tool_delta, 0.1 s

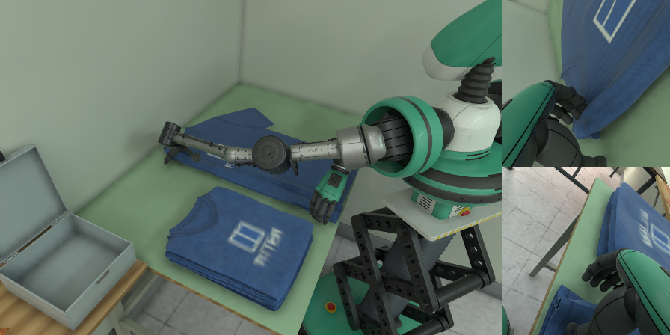R 298 767 736, 0 100 0, -53 0 -85, 58, tips 15 10 124, 21 84 126, 4 83 125, -12 83 122, -28 85 109. L -224 770 985, -41 89 20, -40 2 -91, 58, tips 15 -10 125, 21 -83 125, 4 -83 125, -12 -83 122, -28 -85 109. Base. Camera 792, 5 63 77, 100 -8 0

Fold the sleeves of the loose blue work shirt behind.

R499515497500500500501t500500500i500501500m500501500r500500500l500500500 L499516496500500500499t500501500i500500500m500500500r499500500l500500500 B500500500
